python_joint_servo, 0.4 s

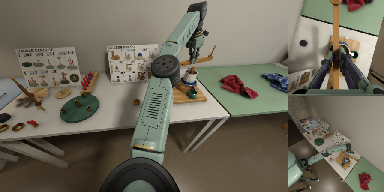R joints 15 111 74 26 84 100 29, 823 -388 243, 8 -31 -95, -96 -27 1, 15. Torso joints 587. Base. Head -6 43. Camera 238 -8 501, 72 -7 -69, -10 -99 0
arm.servo_j([0.259, 1.938, 1.300, 0.450, 1.472, 1.741, 0.503])
arm.gripper.move(0.015)
torso.move(0.587)
base.move(0.000, 0.000, 0.000)
head.move(-0.101, 0.757)

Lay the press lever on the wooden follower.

arm.servo_j([0.260, 1.940, 1.303, 0.418, 1.474, 1.744, 0.534])
arm.gripper.move(0.008)
